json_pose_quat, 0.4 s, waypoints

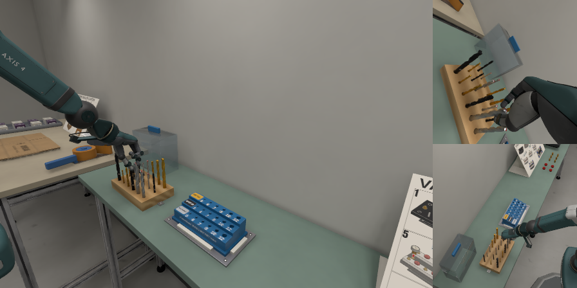R 486 -79 149, 10 -25 -96, 99 12 7, 8, tips 15 30 124, 16 63 125, 6 44 74. Base. Camera 15 -613 460, 85 40 -33, 44 -90 2
{"arm": {"position": [0.486, -0.079, 0.149], "rotation": [0.123, 0.660, 0.739, -0.061], "gripper": 0.008, "thumb": [0.015, 0.030, 0.124], "index": [0.016, 0.063, 0.125], "middle": [0.006, 0.044, 0.074]}, "base": [0.000, 0.000, 0.000]}

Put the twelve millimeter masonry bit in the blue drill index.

{"arm": {"position": [0.486, -0.079, 0.146], "rotation": [0.124, 0.660, 0.738, -0.061], "gripper": 0.005, "thumb": [0.015, 0.034, 0.124], "index": [0.016, 0.060, 0.125]}}
